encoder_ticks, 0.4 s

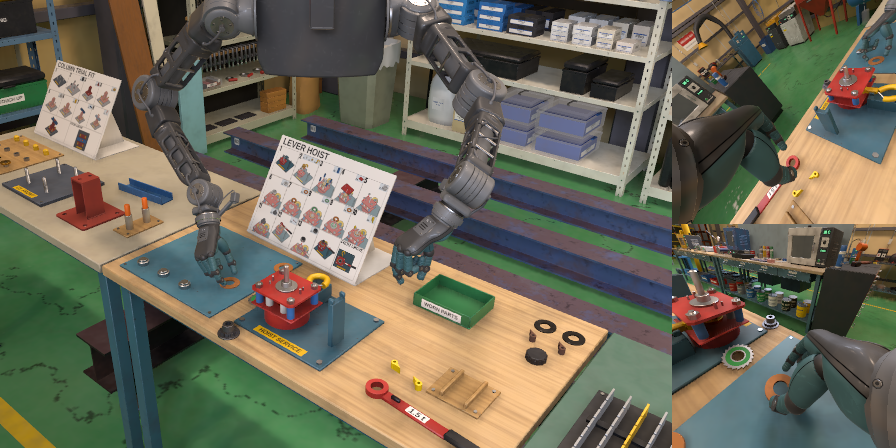R joints -25 43 -27 104 -16 -24 97, 350 -242 24, 17 46 -87, 93 -38 -1, 27, tips 15 17 124, 15 76 125, 6 43 74, -10 40 66. L joints 62 25 -68 48 98 -60 -63, 667 165 215, -1 0 -100, -32 95 1, 17, tips 15 -25 125, 15 -70 125, 6 -43 74, -10 -40 66. Torso joints 607. Base. Camera 1833 -68 947, -88 6 -46, 6 100 2
1764,2533,1744,3235,1863,1769,3154,27,15,17,124,15,76,125,6,43,74,-10,40,66,2759,2333,1273,2592,3166,1367,1333,17,15,-25,125,15,-70,125,6,-43,74,-10,-40,66,607,0,0,2048

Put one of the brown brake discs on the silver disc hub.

1769,2522,1743,3218,1858,1779,3152,27,15,17,125,15,76,125,6,44,73,-10,40,66,2759,2333,1273,2592,3166,1367,1333,17,15,-25,125,15,-69,125,6,-44,74,-10,-40,66,607,0,0,2048
